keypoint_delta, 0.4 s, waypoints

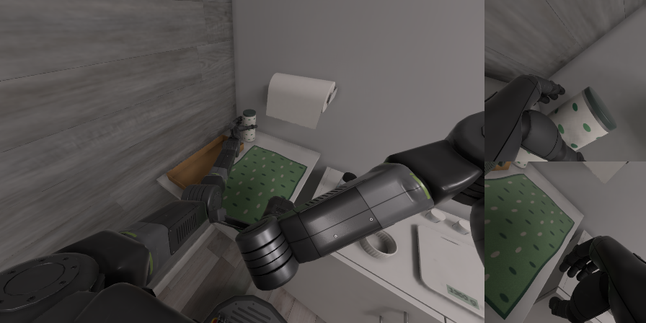R 78 421 213, 8 98 15, 44 -17 88, 38, tips 15 20 124, 21 73 125, 4 73 125, -12 74 122, -27 76 109. L 21 425 769, 75 -1 66, 66 0 -75, 96, tips 15 12 123, 21 -106 124, 4 -106 125, -13 -107 122, -28 -104 102. Base. Head 22 40. Camera 1389, -1 68 74, 100 1 0

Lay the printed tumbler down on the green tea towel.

R500500500501499504497501496t500500500i500500500m500500500r500500500 L505500503499500500499500500t500500500 B500500500 E499500
